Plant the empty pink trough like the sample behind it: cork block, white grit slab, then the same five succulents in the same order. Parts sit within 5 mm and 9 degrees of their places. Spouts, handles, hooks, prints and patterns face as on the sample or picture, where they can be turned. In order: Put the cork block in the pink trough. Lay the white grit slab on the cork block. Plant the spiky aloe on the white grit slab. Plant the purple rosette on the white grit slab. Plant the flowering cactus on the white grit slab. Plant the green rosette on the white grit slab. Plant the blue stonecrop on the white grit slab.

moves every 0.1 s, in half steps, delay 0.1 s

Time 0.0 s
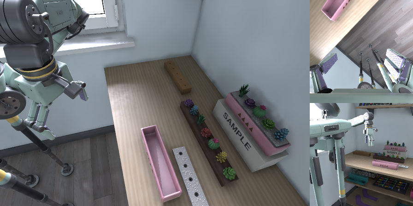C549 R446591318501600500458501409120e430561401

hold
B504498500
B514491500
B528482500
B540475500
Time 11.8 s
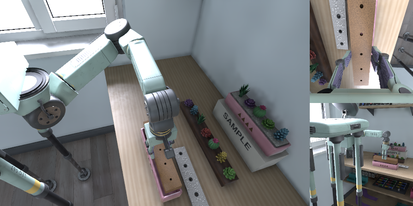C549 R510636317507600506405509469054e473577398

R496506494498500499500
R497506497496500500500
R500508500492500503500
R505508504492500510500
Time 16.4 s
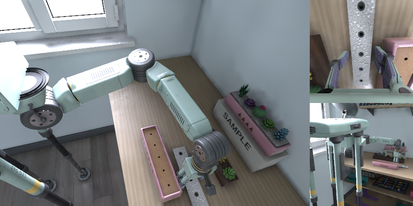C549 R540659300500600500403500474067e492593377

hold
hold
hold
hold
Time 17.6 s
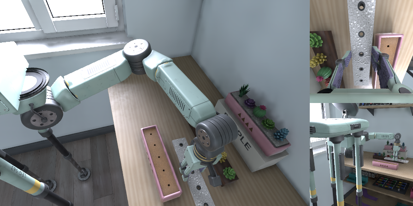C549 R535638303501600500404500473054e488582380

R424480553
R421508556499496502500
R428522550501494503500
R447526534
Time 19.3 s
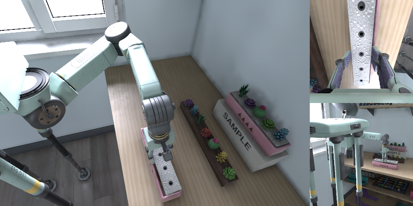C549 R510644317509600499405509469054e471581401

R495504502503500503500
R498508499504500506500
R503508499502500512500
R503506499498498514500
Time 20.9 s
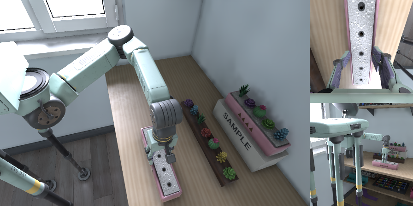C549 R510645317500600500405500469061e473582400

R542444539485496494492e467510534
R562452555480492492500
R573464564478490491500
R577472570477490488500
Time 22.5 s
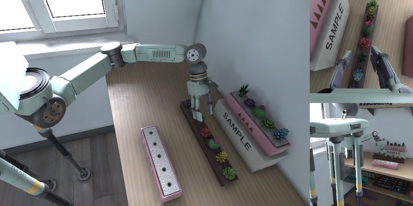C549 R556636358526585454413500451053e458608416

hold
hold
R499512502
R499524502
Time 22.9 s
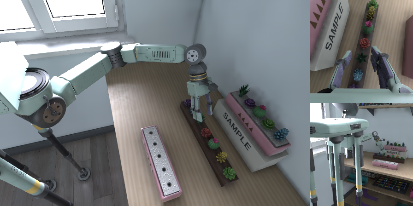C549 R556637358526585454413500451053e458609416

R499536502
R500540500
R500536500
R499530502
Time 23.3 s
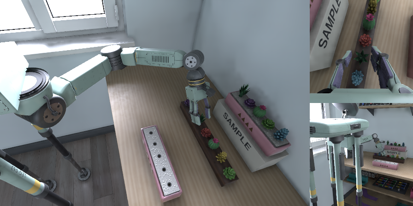C549 R556645358526585454413500451053e457613416

R499516502
hold
hold
R501500498499498502479
hold
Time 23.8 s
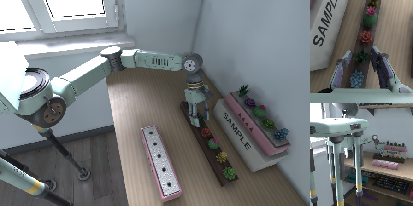C549 R556647359526585454413500451053e457614416

R500500500500500500500
hold
hold
hold
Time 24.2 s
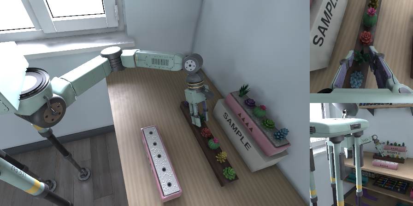C549 R556647358526585454413500451039e457614416

R500496500
R500484500500500500492
R500466500
R500446500
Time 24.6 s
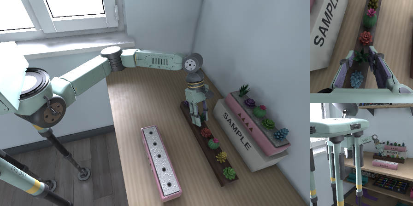C549 R556645358526585454413500451038e457612416

R494432498
R471432490
R444442484
R419460476
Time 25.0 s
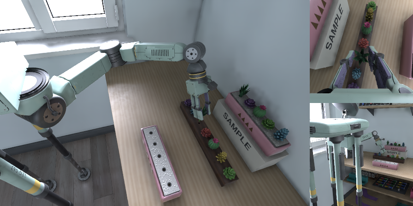C549 R552631357526585454413500450038e454605418

R404480471
R396492468
R393498467497500501500
R394502468
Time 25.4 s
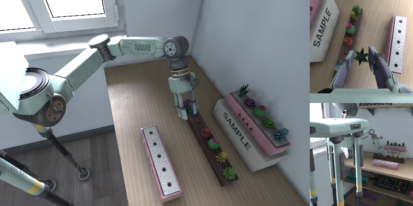C549 R532627351527585455413501450038e440605424

R394502468499500502500
R402504471
R408508471e445516512
R435514480
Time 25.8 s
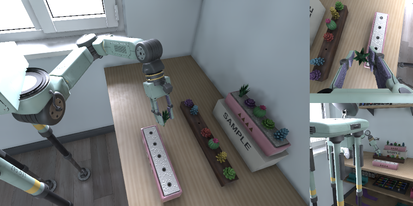C549 R510628344527585455414501449038e426607427

R458516487
R481510494
hold
hold
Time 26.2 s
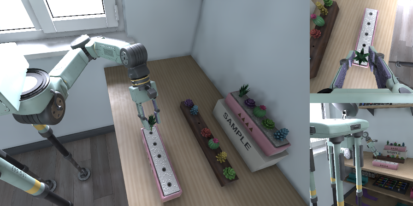C549 R502630342527585454413500450038e423609428

hold
R501508498
R501518498
R501522498
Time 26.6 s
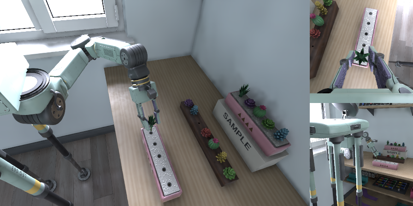C549 R502631342526585454413500450038e423610427

R501524498
R500526500
R500528500
R502530501
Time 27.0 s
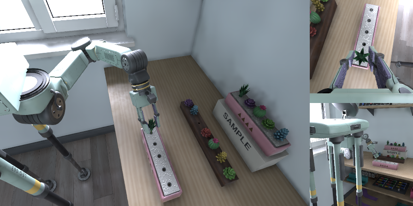C549 R502637341526585454413500450038e422613427

R500532500
R498534499
R498532499
R499522497
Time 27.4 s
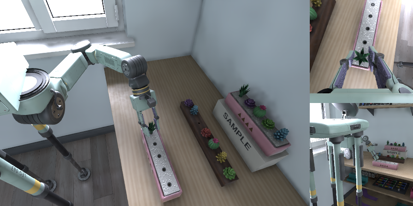C549 R502642342527584454413500450038e420616427

hold
hold
R500506500
R500500500501500503515
hold
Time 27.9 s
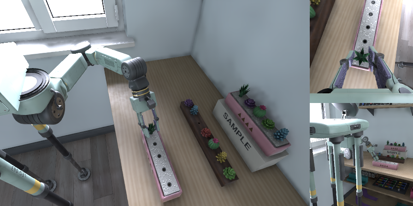C549 R502643342527585454413500450038e421616427

hold
hold
R500496500
R500484500
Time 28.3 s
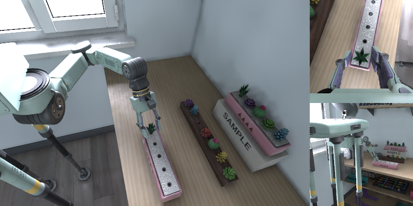C549 R502643342526585454414500450053e421616427

R500468500
R505444504
R511426511500498500500
R528426527500496500500
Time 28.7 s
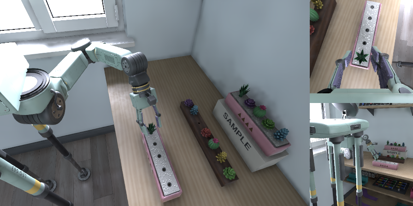C549 R503634342527585454414500450053e423609427

R548434546500494500500
R563462563502492501500
R571488570502492501500
R574506573502490501500
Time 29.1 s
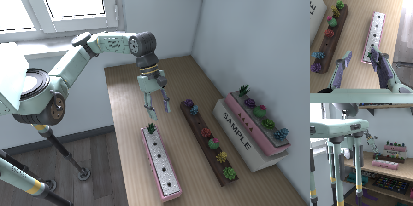C549 R513622353528585456416500445053e428604427

R574516573504490502500
R574518573504490502500
R574520573502490501500
R572522573502490501500
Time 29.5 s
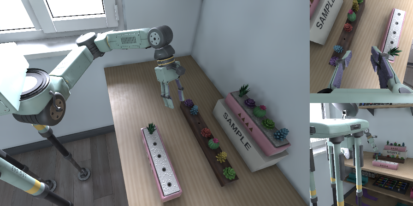C549 R529625368530586459420499440053e434604425

R572528573504490502500
R566536566504490500500
R553544554503492499500
R535544536503494499500
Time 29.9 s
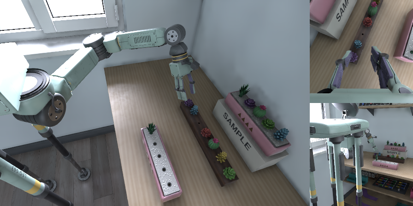C549 R544631383531587462424499435053e441606423

R518538518
R507522505
hold
hold
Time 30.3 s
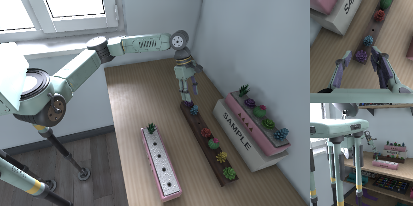C549 R547637386532587463425500434053e442608423

hold
R500512500
R499524502
R499536502
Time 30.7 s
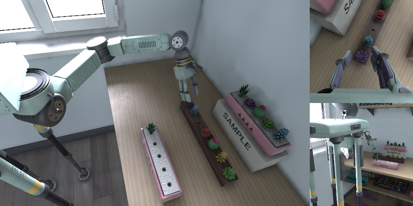C549 R547639386532587464425500434053e441609423

R499538502
R498536499
R498530499
R500516500
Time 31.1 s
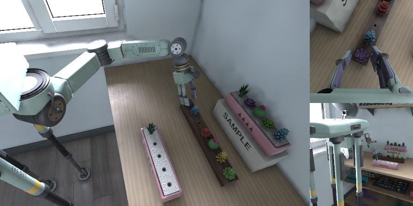C549 R547647387532587464425500434053e440613424

hold
R500500500
R500500500500500500485
hold
hold
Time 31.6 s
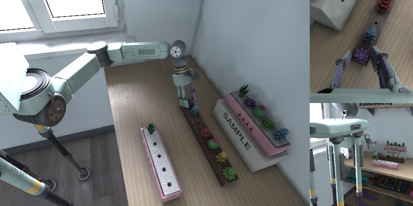C549 R547648387532587464425500434052e440614424

hold
hold
hold
R500498500500500500496
R500484500
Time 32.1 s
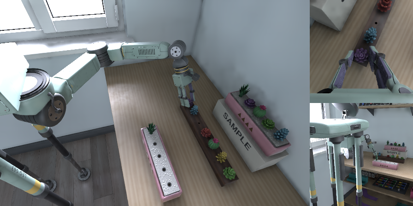C549 R547648387532587464425500434042e440614424

R500468500
R500448500
R497434497
R486430481
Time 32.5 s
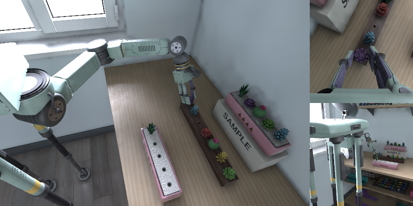C549 R547640387532588464425500434042e441608423

R472432463
R456446439
R444466425
R440476419
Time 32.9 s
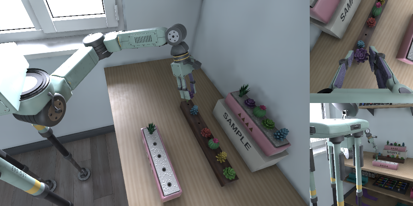C549 R540627377533588464425501433042e437602424

R439482417
R438486414
R438486414499500502500e490490503
R436486413
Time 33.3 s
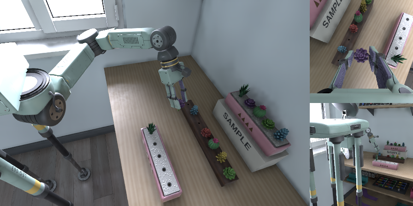C549 R526623359533588464425501433042e433599425

R440488415
R440496415
R441504417497500501500
R446524426
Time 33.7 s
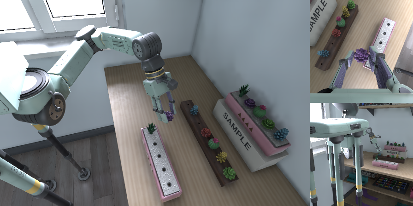C549 R513621341532588465426501433042e434594425

R457542441
R475548466500500500500
R489540485
R497520497
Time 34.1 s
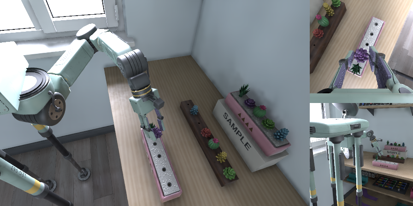C549 R506630330533588464426500433042e435595424

R500506500
hold
hold
R500508500
R501516498
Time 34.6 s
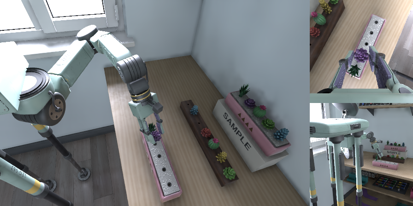C549 R505631330533588464426500433042e435596425

R501522498
R501524498
R500526500
R499528502
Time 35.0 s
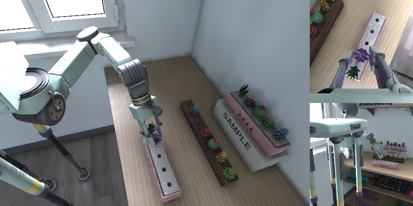C549 R506636330532588464426500433042e435598425

R499530502
R498530499
R499534497
R499532497
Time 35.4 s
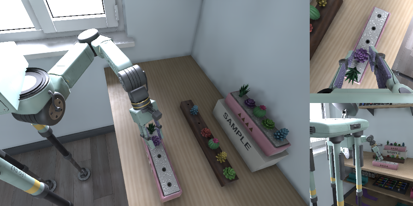C549 R506642330533587464426501433042e434601425

R498520499
R498514499499500502505
hold
hold
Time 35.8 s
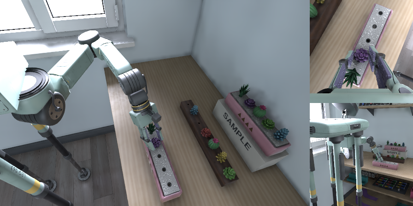C549 R506643330534587464426501433042e433602425

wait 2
R500506500
R500502500501500503513
R501500498501500503500
hold
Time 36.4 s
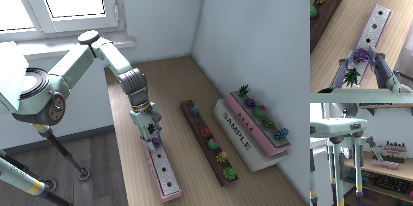C549 R506644330533587464426500433045e434602425

hold
R499496502
R499486502
R502470501
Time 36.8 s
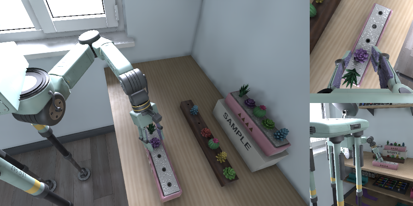C549 R505643330533587464426500433055e434601425

R520454499
R541446500498498499497
R571454501
R592472501498498499500
